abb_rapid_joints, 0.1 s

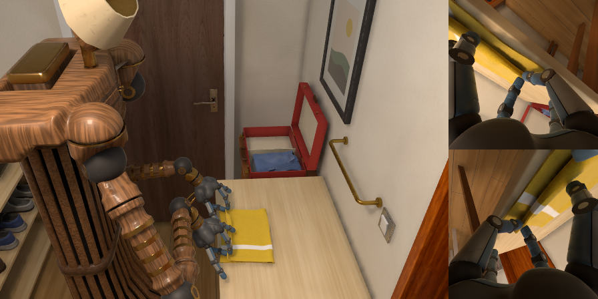R joints 55 48 -139 129 -10 -101 104, 442 -103 102, 63 -13 -76, 74 -17 64, 0, tips 0 -15 176, 115 0 177, 0 4 179, -115 0 177. L joints 6 -36 -11 134 1 -59 -12, 443 149 100, 63 -14 -76, -75 17 -64, 1, tips 0 11 177, 115 0 177, 0 -10 181, -116 0 177. Torso joints 464. Base. Camera 381 -1128 1341, 4 81 -58, 100 -5 -1
T_ROB_R: MoveAbsJ [54.5,47.6,-139.4,129.5,-10.1,-100.9,104.4], vmax, fine, tool0;
T_ROB_R: g_MoveTo 0.0;
T_ROB_R: Set_thumb [0.0,-15.3,176.4];
T_ROB_R: Set_index [115.1,0.0,177.1];
T_ROB_R: Set_middle [0.4,3.7,179.0];
T_ROB_R: Set_ring [-115.2,0.0,177.1];
T_ROB_L: MoveAbsJ [6.1,-36.3,-11.2,134.2,1.4,-58.9,-12.3], vmax, fine, tool0;
T_ROB_L: g_MoveTo 0.5;
T_ROB_L: Set_thumb [0.0,10.5,177.3];
T_ROB_L: Set_index [115.2,0.0,177.0];
T_ROB_L: Set_middle [0.2,-9.6,180.5];
T_ROB_L: Set_ring [-116.0,0.0,176.9];
Set_torso [463.9];
Set_base [0.0,0.0,0.0];

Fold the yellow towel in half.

T_ROB_R: MoveAbsJ [54.5,47.5,-139.4,129.7,-10.2,-101.2,104.4], vmax, fine, tool0;
T_ROB_R: Set_thumb [0.0,-12.3,173.4];
T_ROB_R: Set_index [133.1,0.0,168.1];
T_ROB_R: Set_middle [0.4,-0.3,172.0];
T_ROB_R: Set_ring [-131.2,0.0,169.1];
T_ROB_L: MoveAbsJ [6.1,-36.4,-11.2,134.5,1.3,-59.0,-12.3], vmax, fine, tool0;
T_ROB_L: g_MoveTo 0.0;
T_ROB_L: Set_thumb [0.0,9.5,173.3];
T_ROB_L: Set_index [133.2,0.0,168.0];
T_ROB_L: Set_middle [0.2,-0.7,170.5];
T_ROB_L: Set_ring [-132.0,0.0,167.9];
Set_base [0.0,-0.1,0.0];
